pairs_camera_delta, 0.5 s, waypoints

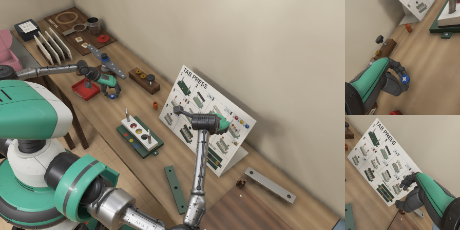R 136 72 994, 0 64 77, 53 -65 54, 38, tips 15 20 124, 23 73 125, 6 73 125, -10 40 66, -21 39 59. L -320 -105 1455, 0 64 77, -98 15 -13, 23, tips 15 -27 124, 24 -64 125, 6 -65 125, -10 -40 63, -21 -39 57. Base. Camera 1064, 0 -64 -77

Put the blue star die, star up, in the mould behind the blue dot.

R: position x=+1 y=+0 z=+0 rotation rx=+0.4 ry=+0.6 rz=+0.6 grip=+1 thumb thumb_x=+0 thumb_y=+0 thumb_z=+0 index index_x=+0 index_y=+0 index_z=+0 ring ring_x=+0 ring_y=-1 ring_z=-1 little little_x=+0 little_y=+0 little_z=+0 | L: position x=+1 y=-12 z=-15 rotation rx=-0.5 ry=+0.0 rz=+0.0 grip=-15 thumb thumb_x=+1 thumb_y=-14 thumb_z=-4 index index_x=-1 index_y=+7 index_z=-2 middle middle_x=+0 middle_y=+6 middle_z=-2 ring ring_x=+0 ring_y=+0 ring_z=-5 little little_x=+0 little_y=+0 little_z=-3 | base forward=+0 left=+0 turn_left=+0.0
